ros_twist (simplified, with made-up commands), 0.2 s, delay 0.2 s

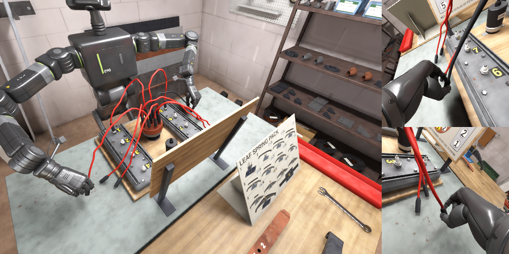R 553 -382 84, -6 13 -99, 85 53 2, 3, tips 14 35 123, 16 59 124, 7 45 63, -10 43 56, -22 41 51. L 417 275 82, -1 -21 -98, -100 -5 2, 2, tips 15 -36 123, 16 -60 124, 7 -45 62, -11 -43 56, -22 -42 51. Base. Camera 1071 -338 764, -52 51 -68, 66 75 5

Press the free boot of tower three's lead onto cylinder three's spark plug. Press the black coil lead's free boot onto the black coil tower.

right_twist: {linear: {x: -0.007, y: 0.082, z: 0.159}, angular: {x: 0.43, y: 0.05, z: -0.55}}
right_gripper: {position: 0.000}
right_thumb: {thumb_x: 0.000, thumb_y: 0.000, thumb_z: 0.000}
right_index: {index_x: 0.000, index_y: 0.000, index_z: 0.000}
right_middle: {middle_x: 0.000, middle_y: 0.000, middle_z: 0.000}
right_ring: {ring_x: 0.000, ring_y: 0.000, ring_z: 0.000}
right_little: {little_x: 0.000, little_y: 0.000, little_z: 0.000}
left_twist: {linear: {x: -0.001, y: -0.020, z: 0.235}, angular: {x: -0.16, y: 0.04, z: -0.21}}
left_gripper: {position: 0.000}
left_thumb: {thumb_x: 0.000, thumb_y: 0.000, thumb_z: 0.000}
left_index: {index_x: 0.000, index_y: 0.000, index_z: 0.000}
left_middle: {middle_x: 0.000, middle_y: 0.000, middle_z: 0.000}
left_ring: {ring_x: 0.000, ring_y: 0.000, ring_z: 0.000}
left_little: {little_x: 0.000, little_y: 0.000, little_z: 0.000}
cmd_vel: {linear: {x: 0.000, y: 0.000}, angular: {z: 0.00}}
